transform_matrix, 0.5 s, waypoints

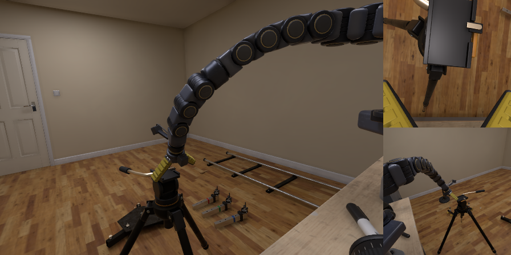R 122 551 886, 41 23 -88, 71 -69 15, 88. Camera -409 387 1121, 96 19 -18, 18 -98 -5
matrix: 0.578 0.706 0.409 0.122 0.685 -0.692 0.226 0.551 0.443 0.150 -0.884 0.886; gripper: 0.088

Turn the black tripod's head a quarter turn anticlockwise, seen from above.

matrix: 0.589 0.701 0.403 0.147 0.677 -0.700 0.228 0.573 0.441 0.139 -0.887 0.858; gripper: 0.077
